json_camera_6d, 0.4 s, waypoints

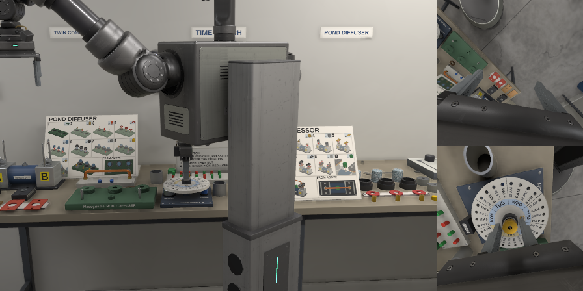R -126 113 1643, 0 97 23, 10 23 -97, 38. L -584 -179 1221, 0 97 23, -76 15 -63, 110. Base. Camera 587, 0 -97 -23
{"right": {"position": [-0.126, 0.113, 1.643], "rotation": [0.995, -0.023, 0.101, 0.103, 0.230, -0.968], "gripper": 0.038}, "left": {"position": [-0.584, -0.179, 1.221], "rotation": [0.644, 0.176, -0.744, -0.765, 0.150, -0.626], "gripper": 0.110}, "base": [0.000, 0.000, 0.000]}

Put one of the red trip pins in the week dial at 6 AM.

{"right": {"position": [-0.126, 0.102, 1.641], "rotation": [0.995, -0.022, 0.095, 0.098, 0.231, -0.968], "gripper": 0.038}, "left": {"position": [-0.584, -0.179, 1.221], "rotation": [0.644, 0.176, -0.744, -0.765, 0.150, -0.626], "gripper": 0.110}, "base": [0.000, 0.000, 0.000]}
